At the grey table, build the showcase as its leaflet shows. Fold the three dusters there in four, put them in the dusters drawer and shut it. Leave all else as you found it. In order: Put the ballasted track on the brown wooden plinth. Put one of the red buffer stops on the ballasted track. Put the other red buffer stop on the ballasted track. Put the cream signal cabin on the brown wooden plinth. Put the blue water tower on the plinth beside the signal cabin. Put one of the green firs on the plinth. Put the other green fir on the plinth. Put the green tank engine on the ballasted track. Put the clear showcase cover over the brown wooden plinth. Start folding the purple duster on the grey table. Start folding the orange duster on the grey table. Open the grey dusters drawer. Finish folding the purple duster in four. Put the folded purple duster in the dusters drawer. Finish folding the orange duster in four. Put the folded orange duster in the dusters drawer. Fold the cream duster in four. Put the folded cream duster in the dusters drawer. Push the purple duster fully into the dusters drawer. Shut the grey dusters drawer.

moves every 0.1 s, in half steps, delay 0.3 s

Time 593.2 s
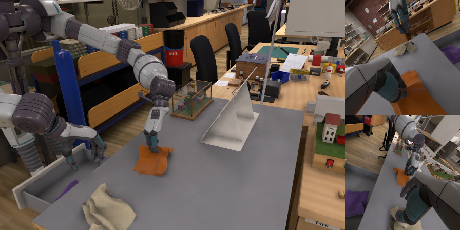C526 R426629428499600500573501569044t521526653i530590655m506591654e300557412 L477652481500600500517500598000t520456654i527436655m506436654e438579607

L500456500
L500448500500502500500
L498446501
L496442500500502500500
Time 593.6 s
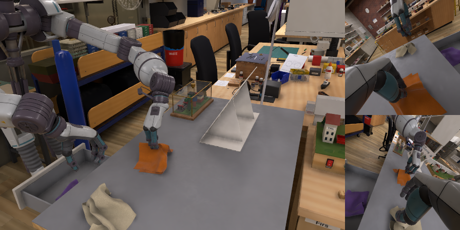C526 R426629428499600500573501569044t521526653i530590655m506591654e300557412 L477645481500600500517500599000t520456654i527436655m506436654e440575608

L489444501500504500500
L481446502500508500500e511472508
L473452504500512500500
L464460504501516502500
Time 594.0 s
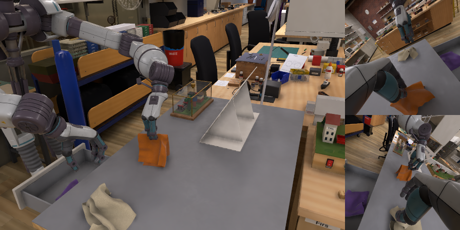C526 R426629428499600500573501569044t521526653i530590655m506591654e300557412 L476634482500600500519500598000t520456654i527436655m506436654e442570610

L458470505501516502500
L452482505501518502500
L446490508500518500500
L446496508500518500500e501500511
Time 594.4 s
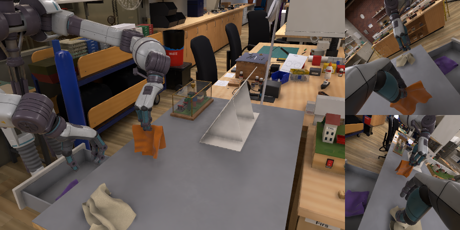C526 R426629428499600500573501569044t521526653i530590655m506591654e300557412 L469625482500600500529500596000t520456654i527436655m506436654e443567612

L451496508500516500500e502498508
L461496506501514502500e502498504
L469500504501510502500
L483500501501506502500
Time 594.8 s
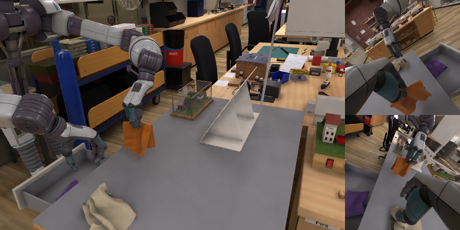C526 R426629428499600500573501569044t521526653i530590655m506591654e300557412 L457623484501600500541500591000t520456654i527436655m506436654e443567615

hold
hold
hold
hold
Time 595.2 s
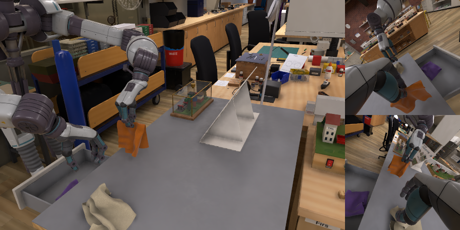C526 R426629428499600500573501569044t521526653i530590655m506591654e300557412 L454623484500600500545500589000t520456654i527436655m506436654e443567615

hold
hold
hold
hold
